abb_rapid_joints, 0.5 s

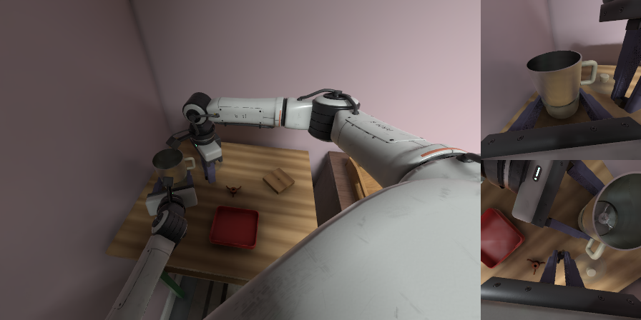R joints 71 34 -81 77 -104 85 -43, 538 -207 44, 0 1 -100, 100 -7 0, 17. L joints 25 -7 -50 69 148 37 53, 618 -112 25, 86 -31 -40, -33 -94 0, 85. Torso joints 390. Base. Head -35 46. Camera 135 -47 560, 57 -40 -72, -58 -82 0
T_ROB_R: MoveAbsJ [71.3,33.6,-80.6,76.8,-104.5,85.3,-43.5], vmax, fine, tool0;
T_ROB_R: g_MoveTo 17.0;
T_ROB_L: MoveAbsJ [25.4,-7.0,-49.5,68.8,147.7,37.3,53.1], vmax, fine, tool0;
T_ROB_L: g_MoveTo 85.2;
Set_torso [390.3];
Set_base [0.0,0.0,0.0];
Set_head [-35.4,46.0];

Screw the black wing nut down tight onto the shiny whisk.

T_ROB_R: MoveAbsJ [81.6,26.6,-78.3,70.4,-99.6,95.0,-55.0], vmax, fine, tool0;
T_ROB_R: g_MoveTo 0.7;
T_ROB_L: MoveAbsJ [25.5,-7.1,-49.5,68.5,147.9,37.4,53.1], vmax, fine, tool0;
T_ROB_L: g_MoveTo 75.3;
Set_base [-0.1,0.0,0.0];
Set_head [-35.3,46.0];
